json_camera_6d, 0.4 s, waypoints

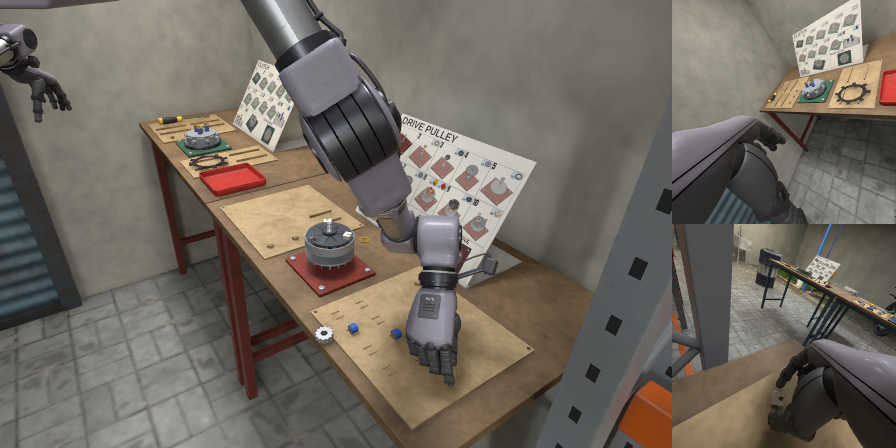R 190 243 732, 24 88 41, -44 47 -76, 16, tips 15 24 124, 22 68 126, 5 44 74, -11 40 66, -27 38 59. L -777 -307 1190, 0 87 50, -6 50 -86, 96, tips 15 12 123, 26 -105 124, 5 -106 125, -16 -106 122, -40 -102 103. Base. Camera 594, 0 -87 -50
{"right": {"position": [0.190, 0.243, 0.732], "rotation": [0.865, -0.001, -0.502, -0.443, 0.471, -0.763], "gripper": 0.016, "thumb": [0.015, 0.024, 0.124], "index": [0.022, 0.068, 0.126], "middle": [0.005, 0.044, 0.074], "ring": [-0.011, 0.040, 0.066], "little": [-0.027, 0.038, 0.059]}, "left": {"position": [-0.777, -0.307, 1.190], "rotation": [0.998, 0.034, -0.052, -0.063, 0.500, -0.864], "gripper": 0.096, "thumb": [0.015, 0.012, 0.123], "index": [0.026, -0.105, 0.124], "middle": [0.005, -0.106, 0.125], "ring": [-0.016, -0.106, 0.122], "little": [-0.040, -0.102, 0.103]}, "base": [0.000, 0.000, 0.000]}

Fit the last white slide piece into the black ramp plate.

{"right": {"position": [0.190, 0.243, 0.732], "rotation": [0.864, -0.002, -0.503, -0.443, 0.471, -0.763], "gripper": 0.007, "thumb": [0.015, 0.031, 0.124], "index": [0.022, 0.060, 0.126], "middle": [0.005, 0.044, 0.074], "ring": [-0.011, 0.040, 0.065], "little": [-0.027, 0.038, 0.059]}, "left": {"position": [-0.777, -0.307, 1.190], "rotation": [0.998, 0.035, -0.053, -0.063, 0.500, -0.864], "gripper": 0.096, "thumb": [0.015, 0.012, 0.123], "index": [0.026, -0.105, 0.124], "middle": [0.005, -0.106, 0.125], "ring": [-0.016, -0.106, 0.122], "little": [-0.040, -0.102, 0.103]}, "base": [0.000, 0.000, 0.000]}
